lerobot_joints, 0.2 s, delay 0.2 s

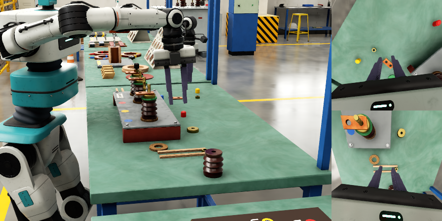R joints 109 29 -106 74 -76 84 -60, 577 -189 166, 9 0 -100, 97 22 9, 34. L joints 103 54 -109 71 -79 85 -4, 535 417 96, -1 -1 -100, -34 -94 1, 34. Torso joints 369. Base. Camera 761 -1531 532, -16 95 -28, 99 17 0
{"right_j1.pos": 108.6, "right_j2.pos": 29.2, "right_j3.pos": -106.2, "right_j4.pos": 73.8, "right_j5.pos": -76.2, "right_j6.pos": 84.1, "right_j7.pos": -60.4, "right_grip.pos": 26, "left_j1.pos": 102.8, "left_j2.pos": 53.8, "left_j3.pos": -109.0, "left_j4.pos": 71.2, "left_j5.pos": -79.5, "left_j6.pos": 84.8, "left_j7.pos": -4.2, "left_grip.pos": 27, "t1.pos": 369.0, "forward.pos": 0.0, "left.pos": 0.0, "turn_left.pos": 0.0}

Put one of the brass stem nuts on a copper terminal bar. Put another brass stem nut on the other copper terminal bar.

{"right_j1.pos": 103.0, "right_j2.pos": 28.5, "right_j3.pos": -105.3, "right_j4.pos": 64.7, "right_j5.pos": -80.2, "right_j6.pos": 80.9, "right_j7.pos": -96.5, "right_grip.pos": 26, "left_j1.pos": 95.0, "left_j2.pos": 45.5, "left_j3.pos": -108.6, "left_j4.pos": 48.3, "left_j5.pos": -77.3, "left_j6.pos": 81.0, "left_j7.pos": -8.9, "left_grip.pos": 27, "t1.pos": 369.3, "forward.pos": -0.2, "left.pos": 0.0, "turn_left.pos": 0.0}
